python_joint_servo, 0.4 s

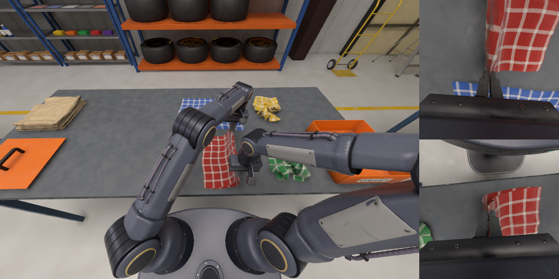R joints -28 9 -4 131 -19 49 37, 293 -122 906, 0 7 -100, -2 100 7, 2. L joints -43 69 -20 44 -1 81 35, 547 -118 907, 0 6 -100, -2 100 6, 2. Torso joints 453. Base. Head 0 52. Camera 47 -1 1459, 61 0 -79, 0 -100 0
right.servo_j([-0.481, 0.156, -0.063, 2.283, -0.333, 0.849, 0.639])
right.gripper.move(0.002)
left.servo_j([-0.757, 1.212, -0.352, 0.774, -0.010, 1.415, 0.614])
left.gripper.move(0.002)
torso.move(0.453)
base.move(0.000, 0.000, 0.000)
head.move(0.000, 0.909)

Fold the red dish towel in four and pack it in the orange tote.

right.servo_j([-0.357, 0.168, -0.130, 2.345, -0.337, 0.720, 0.475])
right.gripper.move(0.001)
left.servo_j([-0.764, 1.353, -0.349, 0.614, -0.012, 1.466, 0.663])
left.gripper.move(0.000)
